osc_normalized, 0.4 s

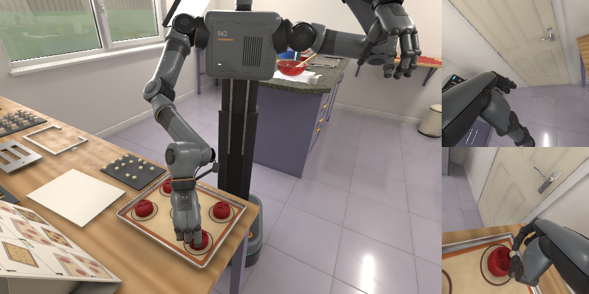R 700 -59 41, 0 1 -100, 96 27 0, 2, tips 17 32 107, 25 56 109, 6 45 64, -14 43 57. L 440 358 445, 0 -2 -100, -97 -24 0, 96, tips 17 13 122, 29 -106 123, 6 -107 125, -18 -107 121. Base. Camera 1081 56 572, -84 -11 -53, -14 99 2

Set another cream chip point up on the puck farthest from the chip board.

[-0.007, 0.004, -0.053, 0.000, 0.000, 0.000, 1.00, 0.000, 0.000, 0.000, 0.000, 0.000, 0.000, 0.000, 0.000, 0.000, 0.000, 0.000, 0.000, 0.000, 0.000, 0.000, 0.000, 0.000, 0.000, -1.00, 0.000, 0.000, 0.000, 0.000, 0.000, 0.000, 0.000, 0.000, 0.000, 0.000, 0.000, 0.000, 0.000, 0.000, 0.000]
